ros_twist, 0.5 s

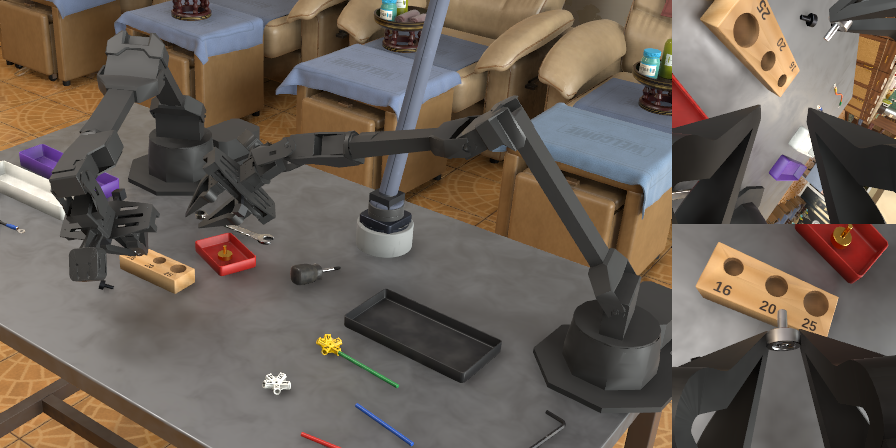R 403 -181 77, -57 -6 -82, -45 85 26, 19. L 292 -163 106, 46 -63 -62, 57 -33 75, 30. Camera 1241 920 869, -68 -56 -47, -65 76 4

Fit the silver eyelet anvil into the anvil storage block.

right_twist: {linear: {x: -0.035, y: -0.036, z: 0.008}, angular: {x: -0.20, y: 0.59, z: -0.65}}
right_gripper: {position: 0.016}
left_twist: {linear: {x: 0.082, y: -0.038, z: 0.007}, angular: {x: 0.29, y: -0.86, z: -0.29}}
left_gripper: {position: 0.030}
